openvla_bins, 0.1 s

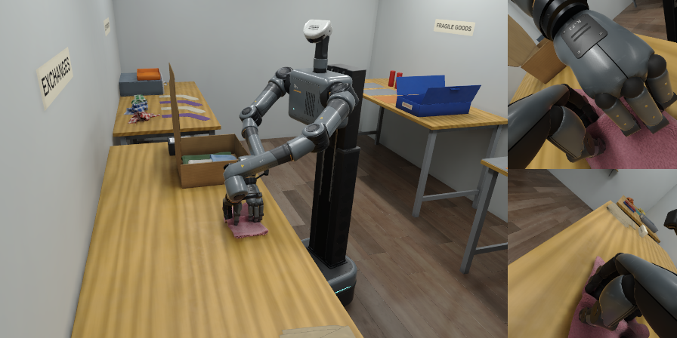R 10 198 1605, -2 92 40, 26 39 -88, 25, tips 16 22 124, 25 64 125, 6 65 125, -14 60 121. L -79 205 1587, -2 91 41, 27 40 -87, 27, tips 17 -23 124, 25 -67 125, 6 -67 125, -14 -59 121. Base. Camera 860, 1 -91 -41

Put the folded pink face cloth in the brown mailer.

128 128 128 128 128 128 34 129 129 128 128 127 128 128 127 128 128 127 128 128 128 128 128 128 128 45 128 127 128 127 129 128 128 129 128 128 130 127 128 128 128
